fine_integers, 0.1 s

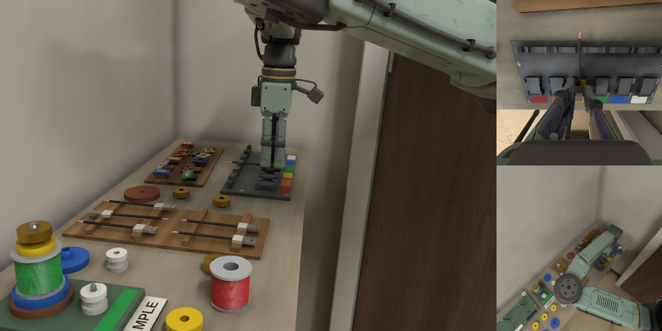R 595 -153 42, 0 0 -100, 14 -99 0, 14. Base. Camera 420 617 276, 27 -91 -30, -96 -29 4
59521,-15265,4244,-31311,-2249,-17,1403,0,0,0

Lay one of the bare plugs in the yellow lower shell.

59483,-15258,4104,-31320,-2249,-21,877,8,4,0
